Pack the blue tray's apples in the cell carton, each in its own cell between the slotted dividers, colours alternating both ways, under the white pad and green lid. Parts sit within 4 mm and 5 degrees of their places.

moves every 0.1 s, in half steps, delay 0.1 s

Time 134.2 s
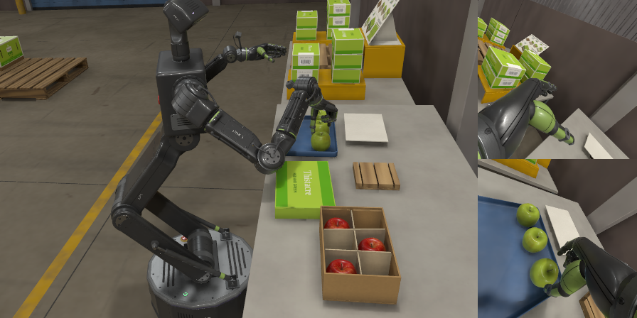C530 R569685628500600500580500560047t515504624i515589625m506543574r490540566l479539560e515680562 L537649749585522452448519417096t515512623i521394624m504394625r487393622l472396602e421688748

R498500499e489528545
Re497510518
R499498496
hold
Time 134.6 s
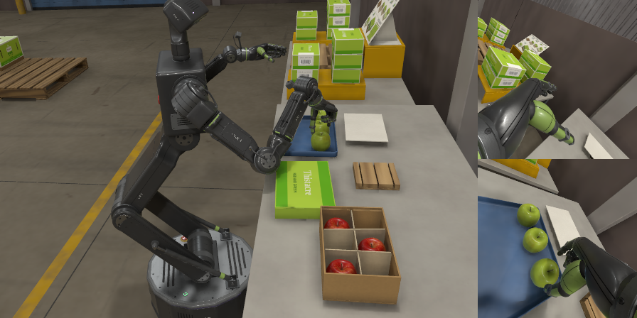C530 R569685628500600500580500560047t515504624i515589625m506543574r490540566l479539560e512686572 L537649749585522452448519417096t515512623i521394624m504394625r487393622l472396602e421688747

hold
R499518498t500494500i500506500
R501540498t500492500i500508500
R501550496
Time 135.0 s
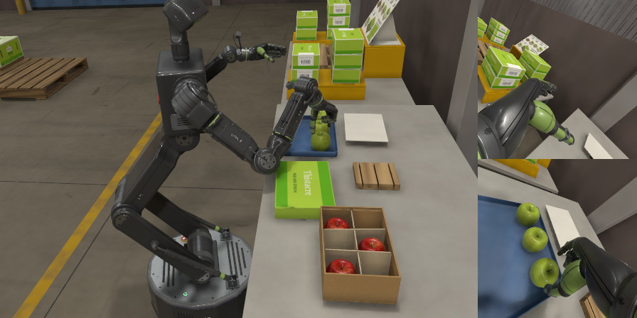C530 R569686628500600500580500560049t515503624i515591625m506543574r490540566l479539560e511687571 L537649749585522452448519417096t515512623i521394624m504394625r487393622l472396602e422688748

R501546496
R499528498
hold
hold
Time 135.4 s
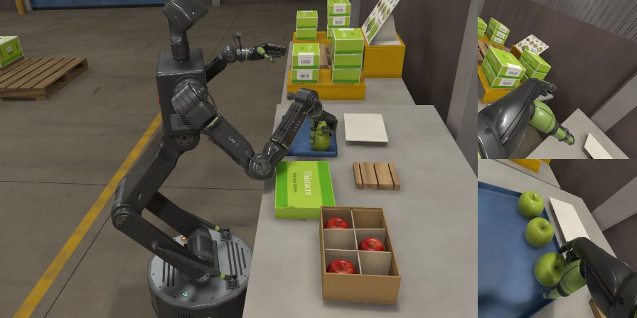C530 R570696627500600500580500560059t515496624i515597625m506543574r490540566l479539560e507691570 L537649749585522452448519417096t515512623i521394624m504394625r487393622l472396602e422688748

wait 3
Rt500505500i500495500
hold
Rt500505500i500495500
Rt500505500i500495500
Rt500505500i500495500
Rt500505500i500495500
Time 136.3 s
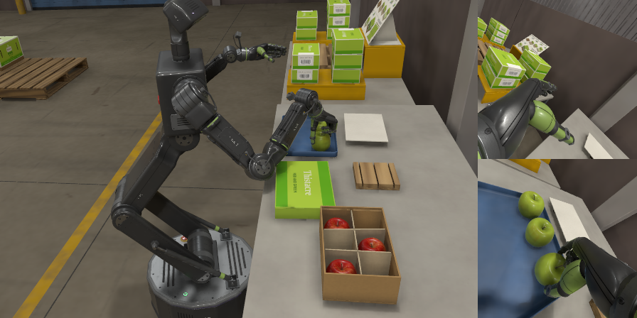C530 R570696628500600500580500560049t515503624i515590625m506543574r490540566l479539560e507691570 L537649749585522452448519417096t515512623i521394624m504394625r487393622l472396602e422688748

Rt500499500i500495500
Rt500506500i500494500l500500499
Rt501513500i501488500m500500497r500500497l500500497
Rt501520499i502483499l501500497
R498484499m500500497r500500497
R498458499t501520499i502481499m500500497r500500497l501501498
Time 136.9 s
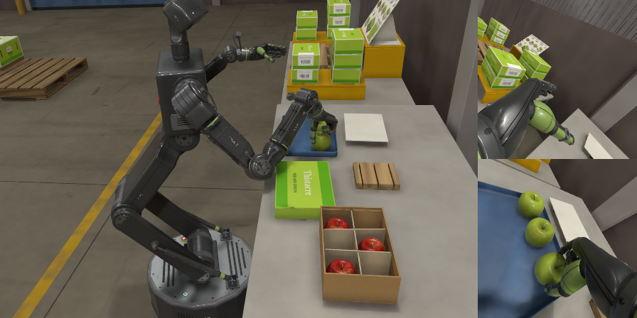C530 R570695627500600500580500560045t515505624i515587625m506543571r490540563l479539557e507691570 L537649749585522452448519417096t515512623i521394624m504394625r487393622l472396602e422688748

R499428498t501520499i501481499m500500497l501501498
R499404498i501481498m500500497r500500497l500500498
R500398485503502495500m500500497r500500497l500500498
R499404463507508489500e525460478
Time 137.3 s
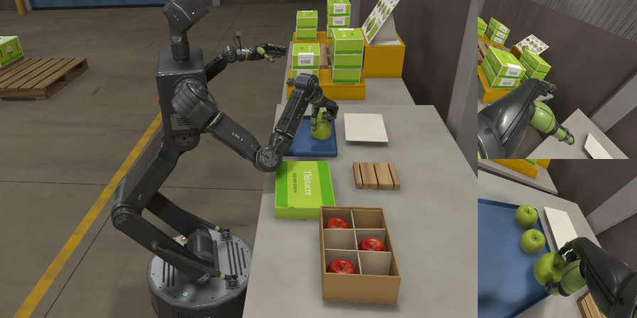C530 R570679628501600500580499560042t515508624i515585625m506543568r490540560l479540555e514685572 L537649749585522452448519417096t515512623i521394624m504394625r487393622l472396602e421688748

R498428440510516484500m500500497r500501497l500501498e504476444
R500458423512520478500
R500480416515522474500
R498486419515522474500m500501498r500501499l500501498
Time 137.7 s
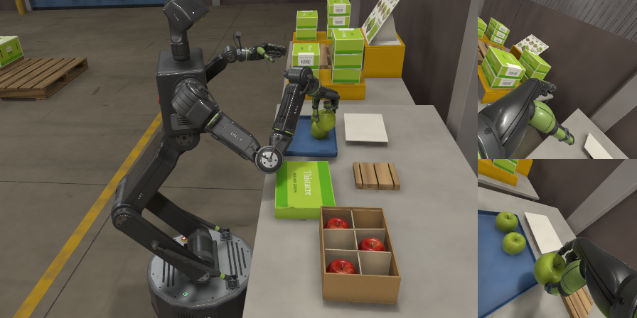C530 R571666614516598507586483549042t515507625i515585625m506544565r490541557l478541552e515680562 L537649749585522452448519417096t515512623i521394624m504394625r487393622l472396602e421688747

R497488421513522473500
R497490421511522474500
R496492420509522474500r500501499
R496492420508522472500
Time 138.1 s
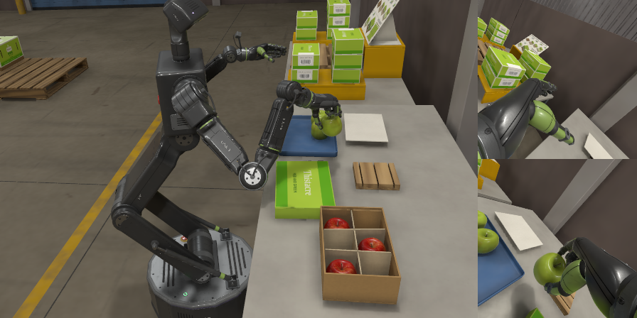C530 R571664597537592513586461532042t515507625i515584625m506545563r490541557l478542551e502687550 L537649749585522452448519417096t515512623i521394624m504394625r487393622l472396602e421688748

R495494420508522470500
R495496420506522471500
R495496420504524472500
R494496418505524474500
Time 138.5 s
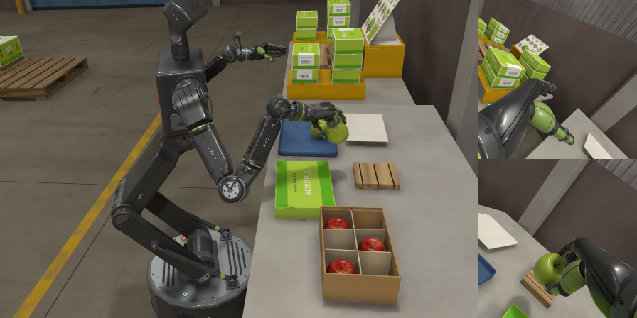C530 R571662580558581510579441515042t515507625i515584625m506545563r490542556l478542551e486695543 L537649749585522452448519417096t515512623i521394624m504394625r487393622l472396602e421688748

R492496412503526474500
R492498404501528477500
R491498400499530484500
R490498399499532490500t502520498r499501500
